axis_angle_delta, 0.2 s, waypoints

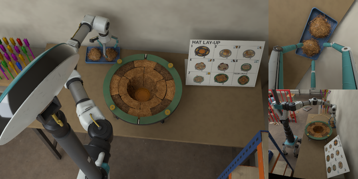R 232 -877 72, 1 -13 -99, 12 -98 13, 86, tips 0 -49 200, 43 24 200, -43 25 199. Base. Camera -245 236 1748, 13 -46 -88, -97 -23 -2

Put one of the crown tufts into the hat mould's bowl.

position: -0.9 0.0 -2.0; rotation: 0.73 -0.41 0.55 0.9; gripper: 8.6; thumb: 0.0 0.1 0.0; index: 0.0 0.0 0.0; middle: 0.0 0.0 0.0
base: 0.0 0.0 0.0
